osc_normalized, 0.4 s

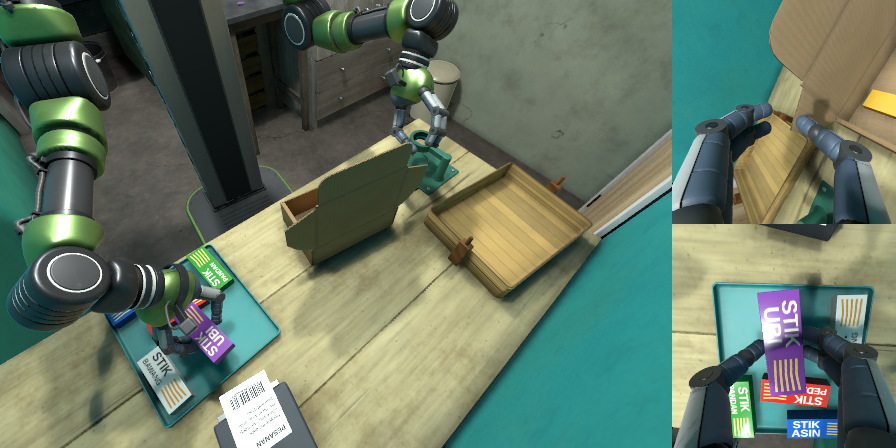R 682 -279 853, 24 5 -97, 26 -97 2, 36, tips 0 -27 145, 12 26 147, -12 26 146. L 638 231 1008, 81 -32 -49, -59 -38 -71, 26, tips 0 22 146, 12 -21 146, -12 -21 146. Base. Camera 926 -194 1413, -45 35 -82, 56 82 5

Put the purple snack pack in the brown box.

[-0.320, 0.468, 0.073, -0.006, 0.060, -0.233, 0.66, 0.000, 0.000, 0.000, 0.000, 0.000, 0.000, 0.000, 0.000, 0.000, -0.001, 0.003, 0.000, 0.000, 0.000, 0.000, 0.59, 0.000, 0.000, 0.000, 0.000, 0.000, 0.000, 0.000, 0.000, 0.000, 0.000, 0.000, 0.000]
